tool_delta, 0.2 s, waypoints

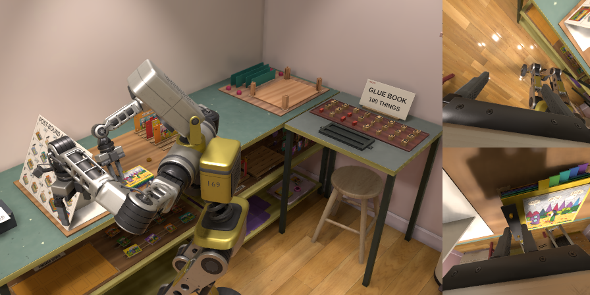R -446 1108 1519, 30 91 -30, 71 0 70, 22. L -438 856 1018, 0 100 0, 26 0 96, 110. Base. Camera 1185, -1 54 84, 100 1 0

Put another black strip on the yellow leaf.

R507500515501502500494 L500500500 B500500500
